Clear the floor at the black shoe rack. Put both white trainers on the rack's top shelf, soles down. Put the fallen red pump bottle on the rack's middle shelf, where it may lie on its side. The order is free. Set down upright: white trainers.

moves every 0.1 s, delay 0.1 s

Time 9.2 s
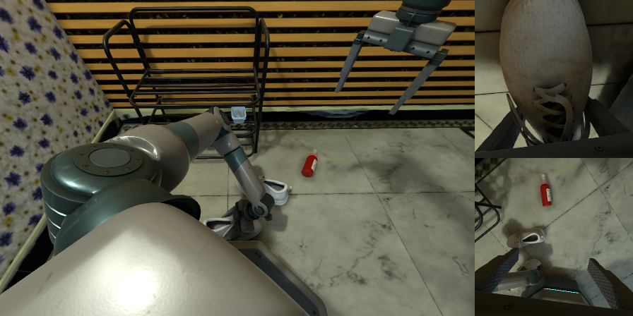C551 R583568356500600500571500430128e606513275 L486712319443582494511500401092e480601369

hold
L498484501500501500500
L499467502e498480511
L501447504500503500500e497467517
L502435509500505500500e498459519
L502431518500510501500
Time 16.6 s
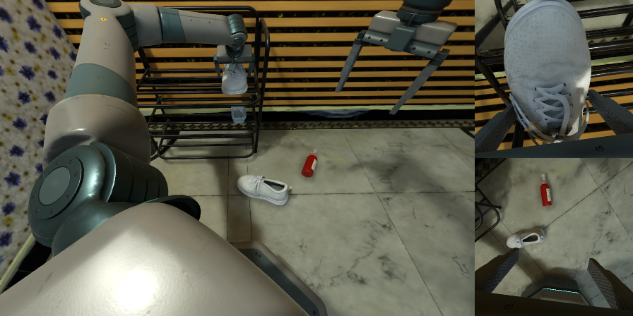C551 R584568356500600500571500430128e607513274 L498601457498582557400500496128e426532377

L502469440
L503476434e481493491
L503482431
L503484430
L503485429
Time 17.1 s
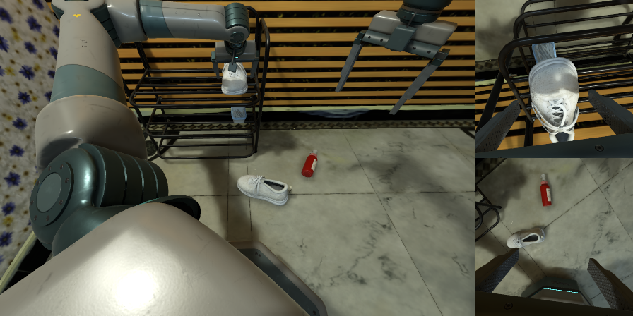C551 R584568356500600500571500430128e607513275 L499591431498582558400501496128e417530374

L503485429
L504489429499499501500
L506495430498497501500e513485503
L510513439495492500500
L514531450492486500500
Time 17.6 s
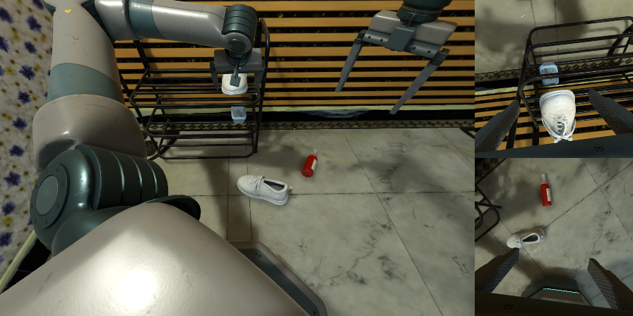C551 R584568356500600500571500430128e607513275 L501588403496582557400501493128e420526374

L517548463489481499500
L519556471489479498500
L520560476489479497500
L521561478489479496500e544517514
L521560478489479495500e539521512
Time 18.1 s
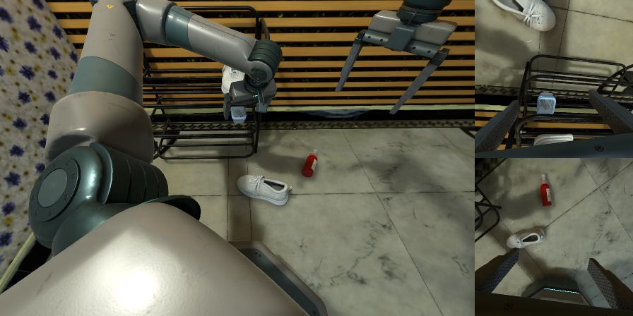C551 R584568356500600500571500430128e606513275 L509611390484590541407500464128e439529380

L522560478489478495500e538522510
L522560478490478494500
L523560479491479493500
L523559479491479492500
L523559479492479492500
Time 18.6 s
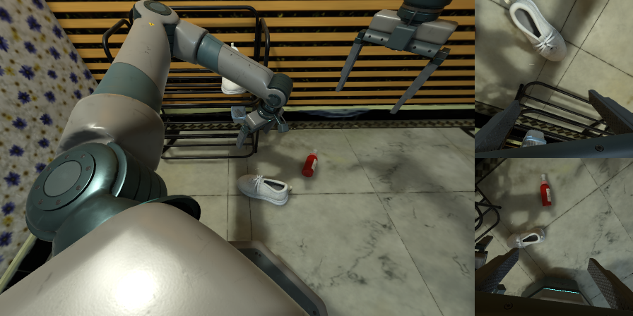C551 R584568356500600500571500430128e606513275 L518637381482596522422500437128e453539384

L524559479492479492500
L524560479493479491500e520537501
L524559480493479490500e516536500
L524558481494478490500
L524557482494479490500
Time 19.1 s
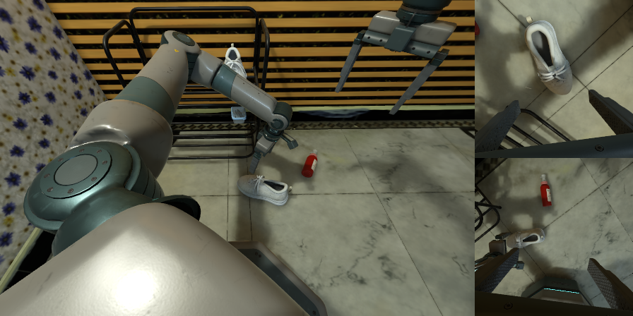C551 R584568356500600500571500430128e606513275 L528662373489599507446500416128e462555384

L523553483495480490500
L519543485497484492500
L514532489498488494500
L509518494
L504508497500497497500
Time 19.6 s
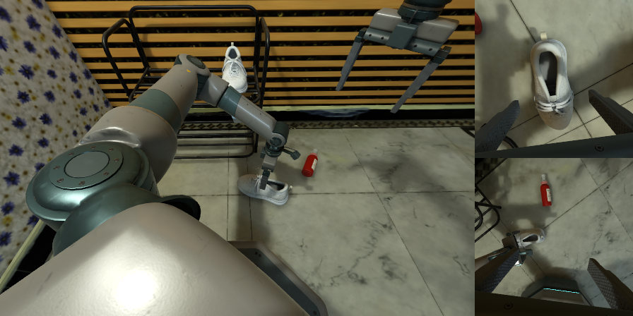C551 R583567356500600500571500430128e606513275 L535679367499600500466500406128e465567383

hold
L500499499500500499500
hold
hold
L506511499500501500500
L511524498500502500500e521515495
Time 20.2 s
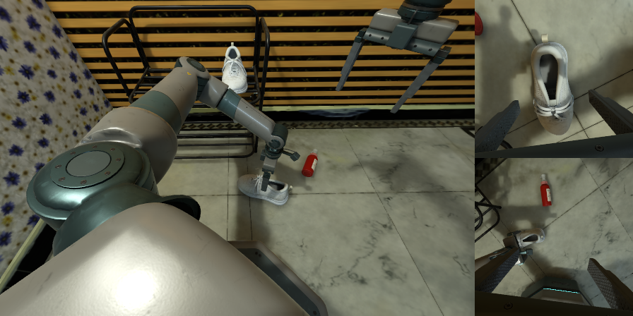C551 R584567356500600500571500430128e606513275 L535680367500600500466500406128e465568383

L514540497500503500500
L512549497500503500500
L508552498
L504550499
L502543500
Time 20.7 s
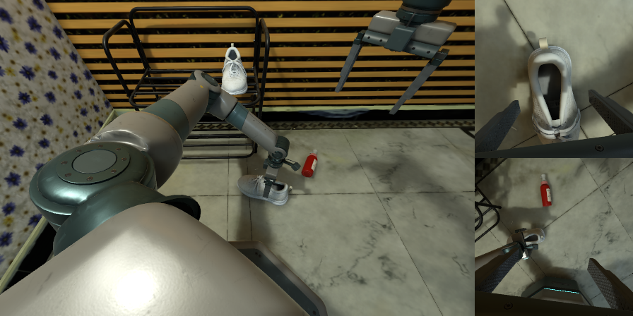C551 R583568356500600500571500430128e606513275 L540699366500600499463499407128e474581379

L500536500e512523490
L500529499
L500522500501500500460
L500512500501500500460
L500503500501500500460
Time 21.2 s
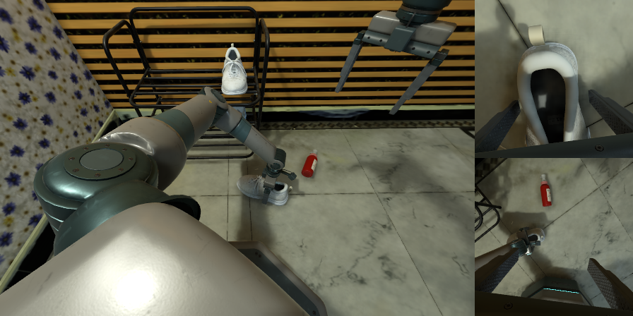C551 R583568356500600500571500430128e606513275 L540713366500600500463500407107e478589375

L499499498500500500460
L499499499500500500490
L499499499500500500490
L500499500500500500490
L500499500500500500490
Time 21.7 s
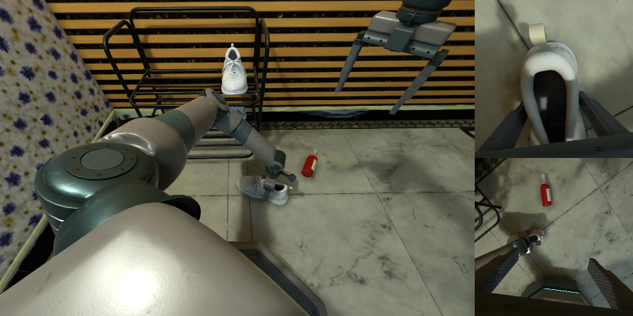C551 R583569356500600500571500430128e606513275 L540713366500600500463500407089e478589375

L500499500500500500490
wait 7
L500499501
hold
hold
hold
L500483500
L499466500500499500500
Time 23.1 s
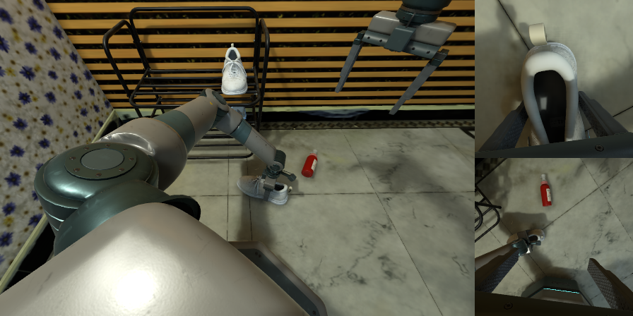C551 R583568356500600500571500430128e606513275 L540713366500600500463500407088e478588376

L495446501500496500500
L489436501500492500500e476463515
L480437503500486500500e467463514
L472442504500481500500e461464512
L466449504499477501500
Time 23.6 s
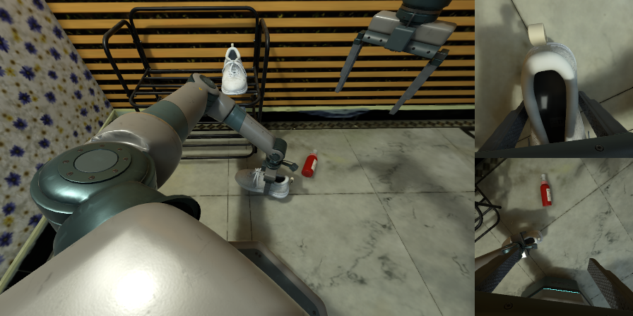C551 R583568356500600500571500430128e606513275 L536692367501600501473501404088e466574382

L464452504499476501500
L464454505499475501500
L464454505500475500500
L464455505500475500500
L464455505500476500500
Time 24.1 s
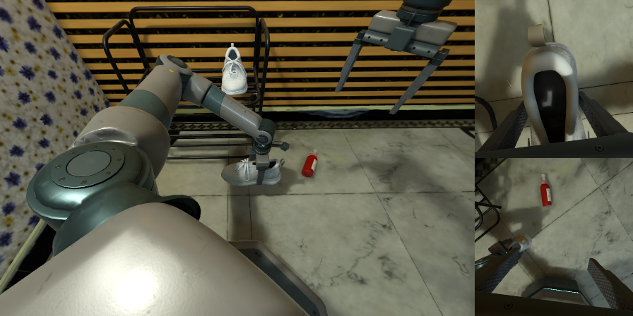C551 R584568356500600500571500430128e606513275 L521672369500600500508500400088e445563382

L465455505500476501500
L465454505500476501500e457477492
L465454504500475501500
L464454505500475500500
L464455504500475500500
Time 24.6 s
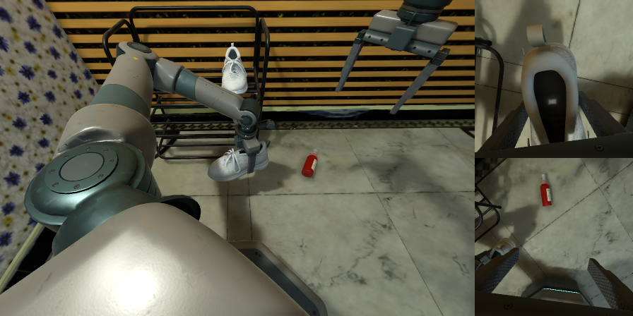C551 R584568356500600500571500430128e606513275 L507653372500600500543500410088e426554379

L464455504500476500500
L464455505500476501500
L464455505499476501500
L464455505499475501500
L465455504500475500500
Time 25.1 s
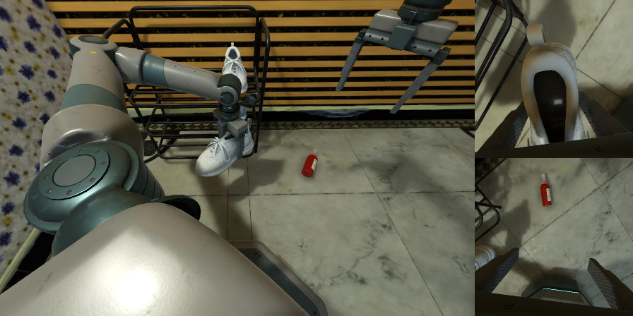C551 R584568356500600500571500430128e606513275 L492635374500600500572500431088e407549370

L465455505500475500500
L465455505500475500500
L464454505500476500500
L464454505500476501500
L464454505500476501500
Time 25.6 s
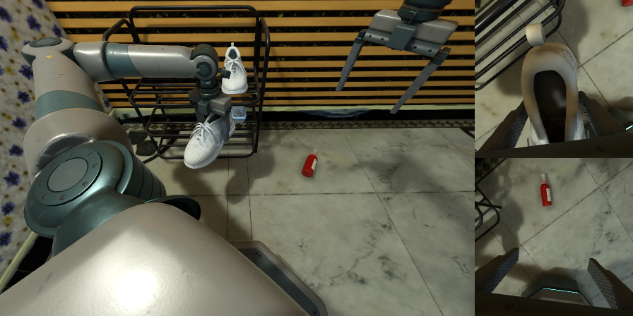C551 R584568356500600500571500430128e607513275 L477617376501600500592499461088e392548360

L465455504500475501500
L466456504500476500500
L468459504500477500500
L473466504500482500500
L480474503500486501500
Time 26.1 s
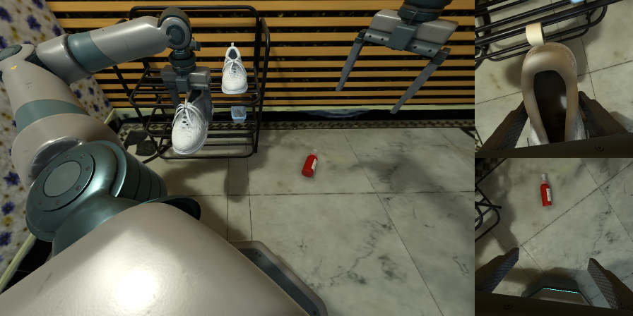C551 R584568356500600500571500430128e607513275 L463599379501600500600499495088e383549351

L488484501
hold
L499496499500499500500
hold
hold
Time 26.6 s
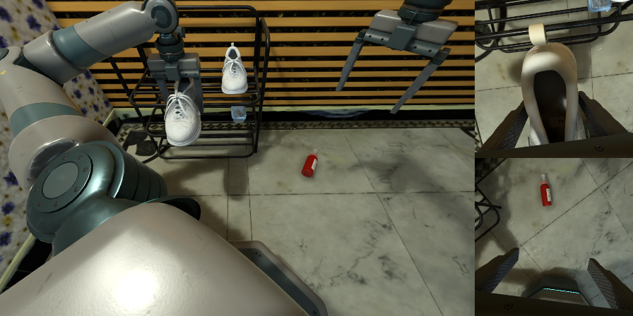C551 R584568356500600500571500430128e607513275 L459594379500600500600500504088e382549350

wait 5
L499499515
L498500533
L498502552
L497503563
L497504570
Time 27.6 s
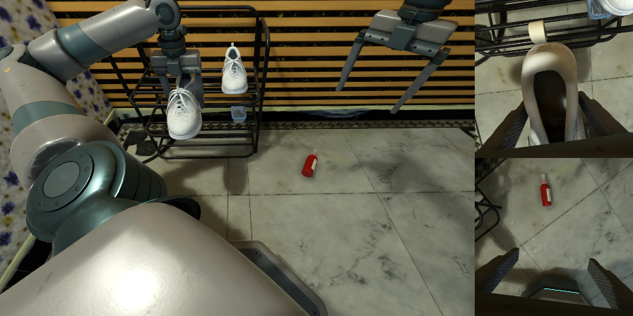C551 R584568356500600500571500430128e607513275 L458595390500600499600500504088e386548354

L496504573
L496504573e530491525
L496504573e533488525
L496504573e537488527
L496504573e541489528
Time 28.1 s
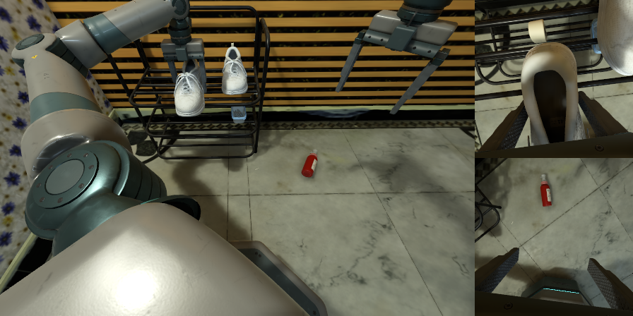C551 R584569356500600500571500430128e607513274 L457599421500600499600500504088e398545364

L496503572e546489528
L496503569
L497505562
L497508554
L498513542
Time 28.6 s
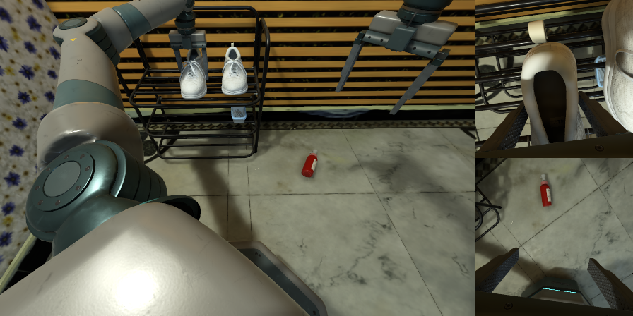C551 R584568356500600500571500430128e607513274 L456601449501600499600499504088e418541375

L498516532
L499515521
L500512513
L500507506
hold
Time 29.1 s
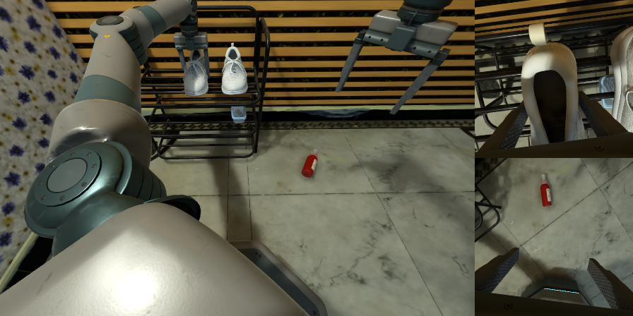C551 R584568356500600500571500430128e607513274 L455608460500600500600500504088e429543379

hold
hold
L500499501501500499540
hold
hold
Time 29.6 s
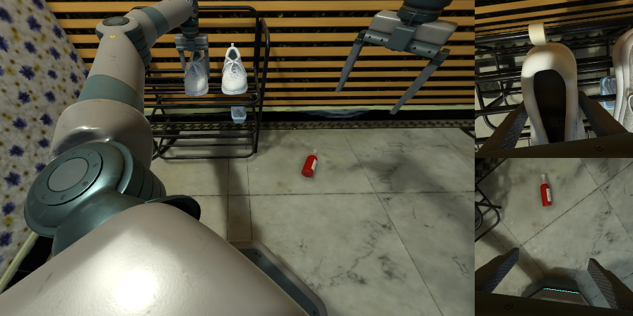C551 R584568356500600500571500430128e607513274 L455608461500600499600500504115e430543380

L500498499
hold
hold
hold
hold
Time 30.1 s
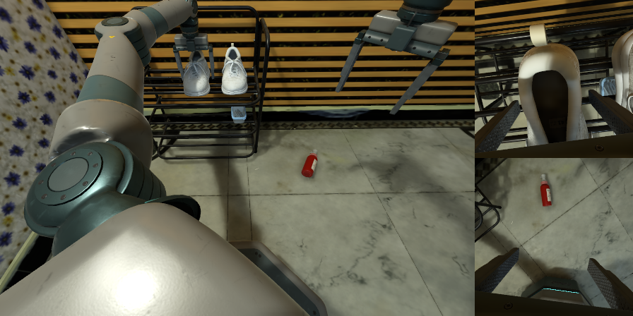C551 R584568356500600500571500430128e607513274 L455608461500600500600500504128e429543380

hold
hold
hold
L500498498
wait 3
L500486489
L501475477
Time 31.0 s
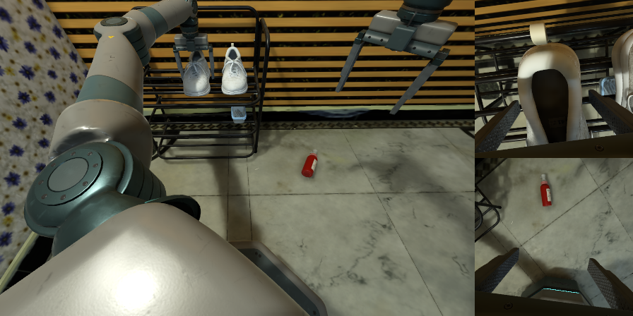C551 R584568356500600500571500430128e607513274 L455608460500600500600500504128e428543379

L501465461
L502463449
L502469439
L503476433
L503482429
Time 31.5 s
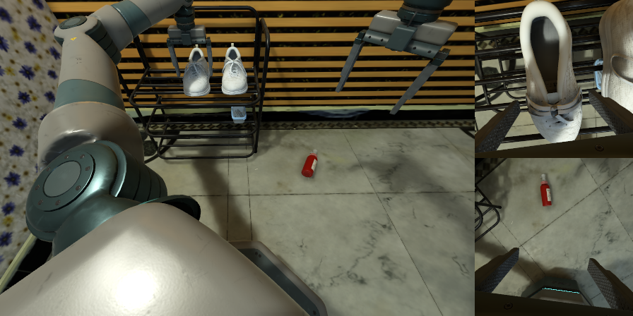C551 R584568356500600500571500430128e607513275 L456595440500600501600500504128e408542371

L503484428
L503486428
L503486428
L505487428499501500500
L508490430
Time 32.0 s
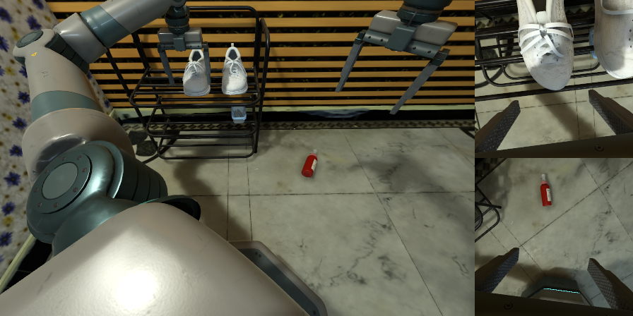C551 R584568356500600500571500430128e607513275 L457589411500600502600500504128e393545360

L519500437501502500500
L531511448504504500500
L543524465506505500500
L551533481508506500497
Re499501501 L556539492509507499500e528494523
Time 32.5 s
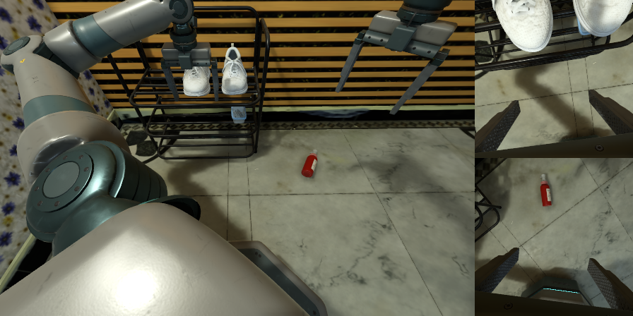C551 R584568356500600500571500430128e607513275 L470595392500600509600501499125e392546360

L558542496510507499500
L558541498510507499500
L558541498510507498497
L558541498510508498500
L558541498511507498500
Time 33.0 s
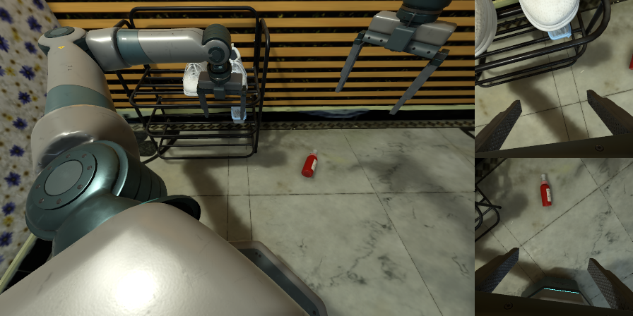C551 R584568356500600500571500430128e607513275 L493613391502597523599501489122e408545371

L559541498511507498500e555507527
L559542498511507497500e557510525
L559541498511508497500e559513522
Re498502502 L559541498510508497496e561517519
L559541498510508497500
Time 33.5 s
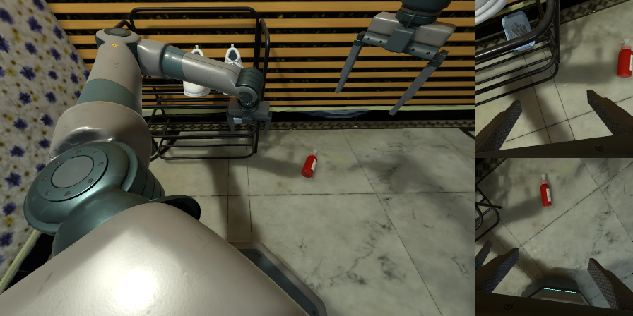C551 R584569356500600500571500430128e607513275 L517631391507593537598501479120e431549381

L559540498511507497497
L559541498511507497500
L559540498511507496500
L559540498510507496500e559530501
L559540497510507496497e559532497
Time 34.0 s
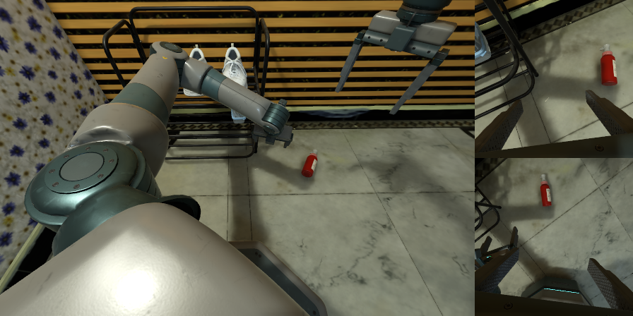C551 R584568356500600500571500430128e606513275 L542648390515586549595500470117e457560384

L559540498511507496500e560534493
L559540498511507496500e555536490
L559540498511507496500e554537486
L559540498510507495500e552539482
L559540497510507495500e551538479
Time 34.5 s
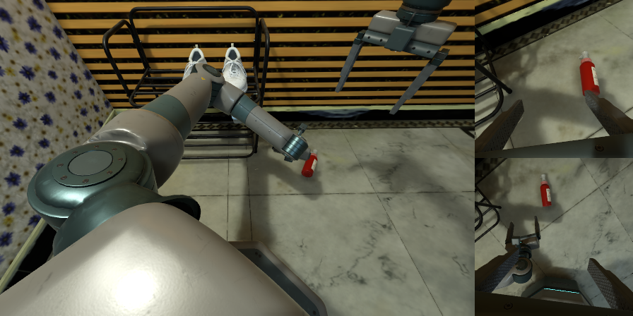C551 R583568356500600500571500430128e606513275 L566665389525577559592500461114e480574380

L559540497510507495497e549538476
L557538498510507495500e547537473
L554535498509507495500e543536472
L544528498508506496500e535531474
L533521498506504497500e526523479
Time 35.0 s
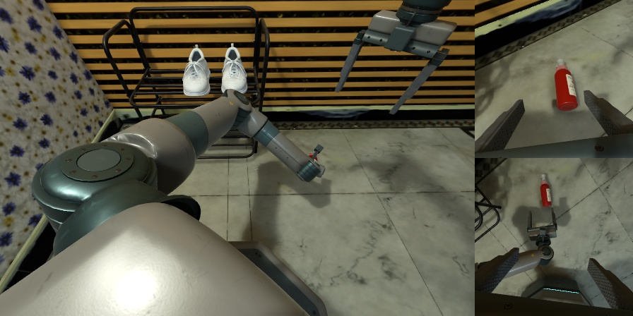C551 R583568356500600500571500430128e606513275 L589681388536567565588500452111e499589369

L519512500
hold
L503501501501501499500
hold
hold
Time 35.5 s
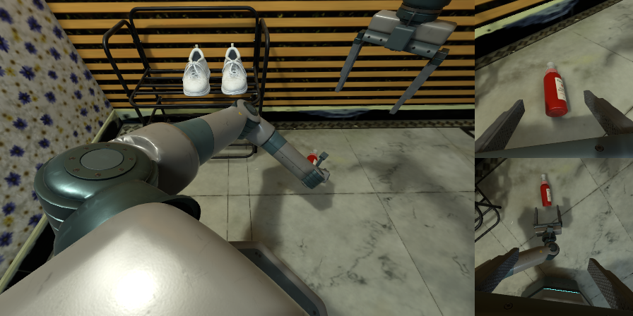C551 R583568356500600500571500430128e606513275 L594684388538564567587500450111e503592366

hold
L503509506503500499500
L507521513506499497500
L512534520509499495500
L514540524510499494500e520539465
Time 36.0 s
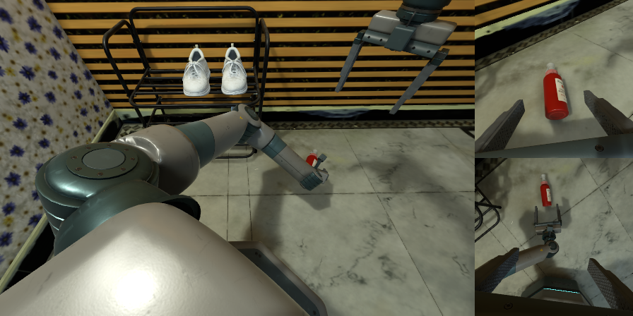C551 R583568356500600500571500430128e606513275 L596690392539560570587500451111e505598362

L514542524510500494500
L513540522510500495500
L511534519508500496500
L508529515507500496500
L506523511505500497500
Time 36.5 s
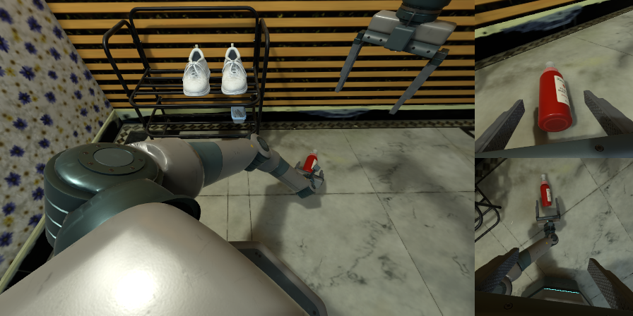C551 R583568356500600500571500430128e606513275 L602707401543547577587500451111e513614344

L504518508504500498460
L503509505503500499460
L501501502501500499460
L500496500500500500485
L500496500500500500500
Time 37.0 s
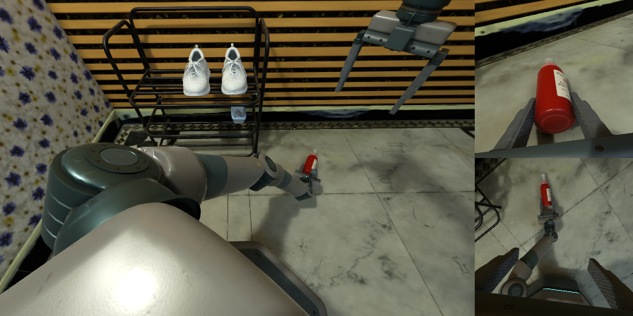C551 R583568356500600500571500430128e606513275 L603711403544544578587500451061e517619335

hold
hold
L499498499501500500496
hold
hold
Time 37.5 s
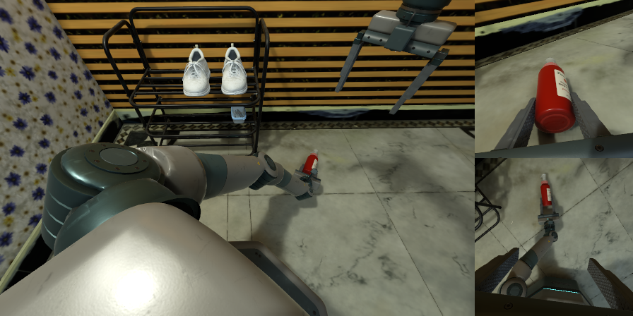C551 R583568356500600500571500430128e606513275 L603711403544544578587500451061e517619335

L500497500
hold
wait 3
L499497501
hold
hold
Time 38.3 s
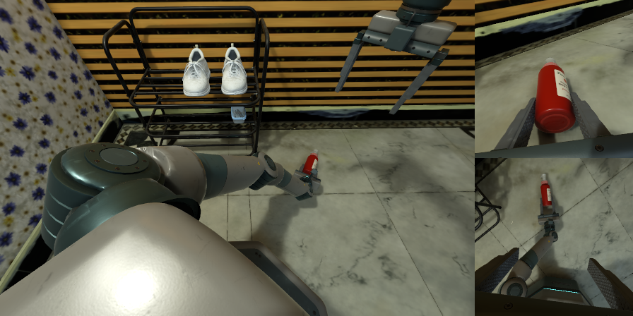C551 R583568356500600500571500430128e606513275 L603711403544544578587501451061e517619336

hold
hold
R500496499e500499501 L500495500e503497497
R500490499e500493501 L500489500e503491497
R500482499e500485501 L500481499e502483497
R500474499e500479501 L500473499e500477500
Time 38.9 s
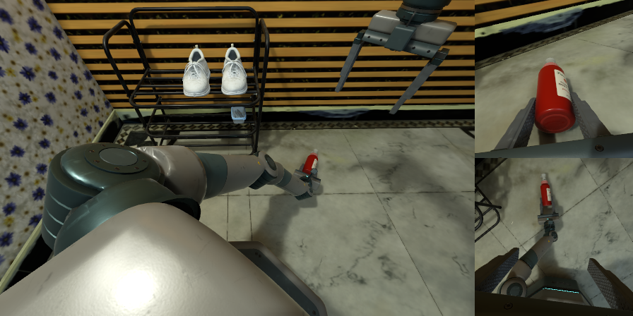C551 R583568356500600500571500430128e606512275 L603711403544544578587501451061e517618336

R500468499e498475501 L499466500e497471506
R500467499e498474501 L499465500e497471506
R499469499e499474501 L499468500e498472503
R499472499e499475501 L500471500e500474499
R499474499e500477501 L500473499e501477497
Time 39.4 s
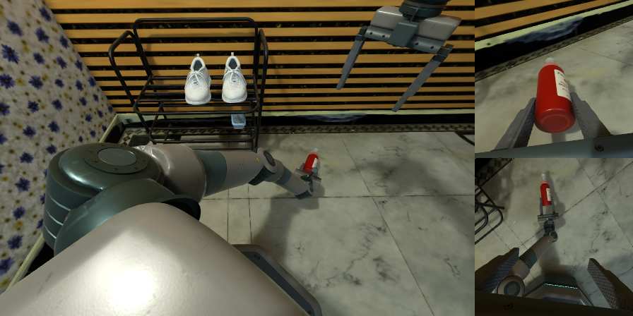C551 R583566356500600500571500430128e606511275 L603709403544544578587500451061e516616339

R500475499e500478501 L500474499e501477496
R500474499e500477501 L500473499e501477497
R500475499e500477501 L500474500e501477496
R500476499e500478501 L500474500e501478495
R500476499e500478502 L499474500e501478495
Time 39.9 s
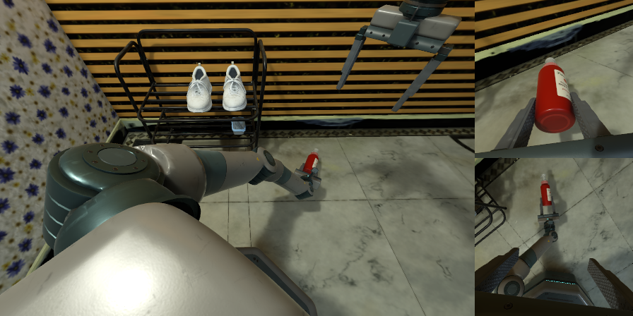C551 R583566356500600500571500430128e606511275 L603709403544544578587501451061e516616338

R500474499e500477502 L499473499e501477496
R499473499e500476501 L499472499e501476496
R499472499e500476501 L500471499e501475497
R500474499e500476501 L500472500e502476496
R500477499e501478501 L500475500e503478492
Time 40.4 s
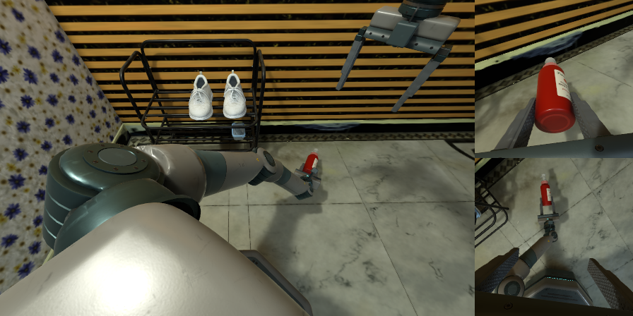C551 R583567356500600500571500430128e606511275 L603709403544544578587501451061e516616338

R500483499e501483501 L500482500e505484487
L499489499e505492488
hold
R500498499
hold
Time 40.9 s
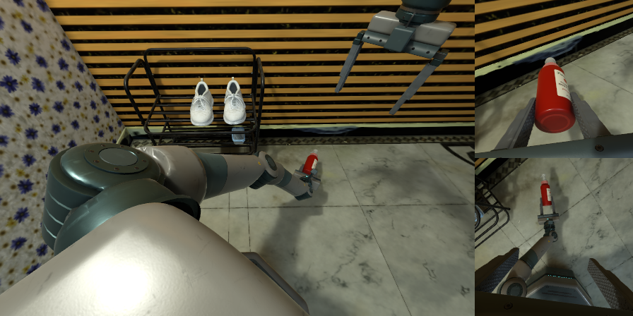C551 R583569356500600500571500430128e606513275 L602711403544544578587501451061e517619335

hold
L500497500
hold
L491495497500499499500
L478491492500498499500
L461486488501496499500
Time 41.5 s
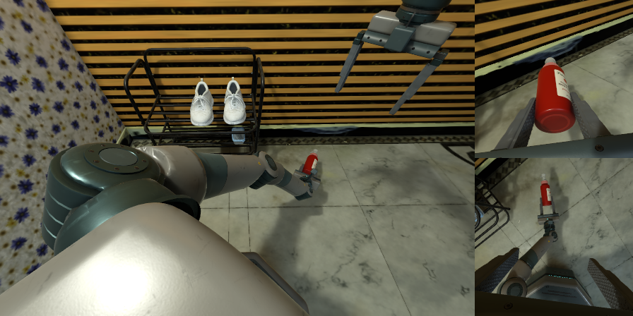C551 R583568356500600500571500430128e606513275 L601711402543544579588500452061e514618339

L447481484501494500500e457486545
L438479481501493500500e453486542
L433478480500493500500e453486538
L432478479500493500500e453489531
L432478479501493500500e455491525
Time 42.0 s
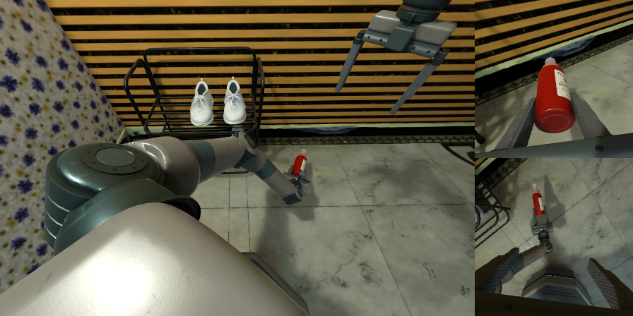C551 R583568356500600500571500430128e606513275 L579704395537544582591500459061e495612357

L432478479501492500500e456494520
L432478479501492500500e457495517
L432478479501492500500e458495514
L432478479501492500500e459496512
L432478479501492500500e459496510
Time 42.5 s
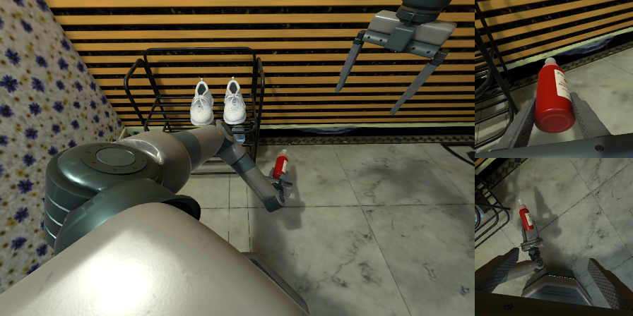C551 R583568356500600500571500430128e606513275 L551695387528544585595500469061e477609365

L432478479501492500500e459497508
L431478478501492500500e459497505
L431479478501492500500e459497503
L433479478501493500500
L435480479501493500500e452503497
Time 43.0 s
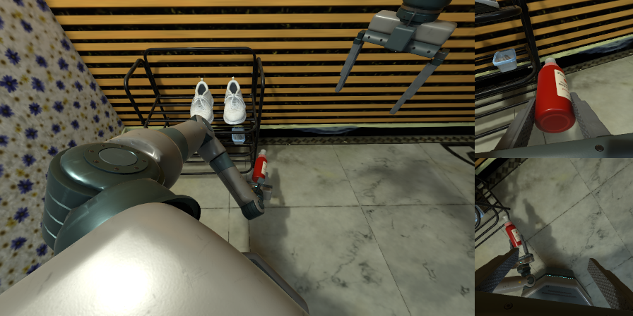C551 R583568356500600500571500430128e606513275 L523687378519544588598500479061e460607367

L443482482501494500500e455504495
L455485486501495500500e462504494
L470489491501496500500e474503494
L484493495
hold
